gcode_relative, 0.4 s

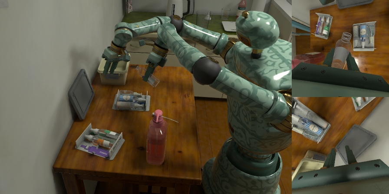R 736 -214 970, 37 -1 -93, 70 65 27, 31. L 565 -114 990, 41 15 -90, -40 -86 -33, 37. Base. Camera 693 849 1618, -10 -79 -60, -99 12 1

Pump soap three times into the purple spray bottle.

T2 G91 G1 X0.0 Y0.0 Z0.0 A0.0 B0.0 C0.0 S32.1
M100 (base) 28.7 47.5 2.2
